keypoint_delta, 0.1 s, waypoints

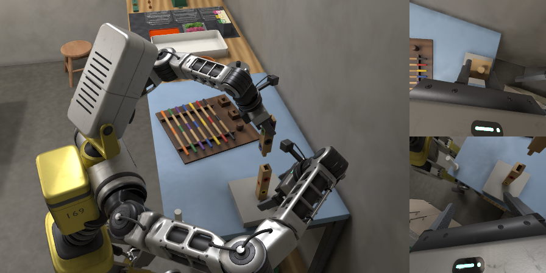R 187 751 605, -43 85 31, 58 0 81, 110. L 192 695 796, 51 85 13, 25 0 -97, 29. Base. Camera 1005, 0 68 74, 100 0 0

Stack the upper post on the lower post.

R500500500500499500500499500 L503509472493500530507500474
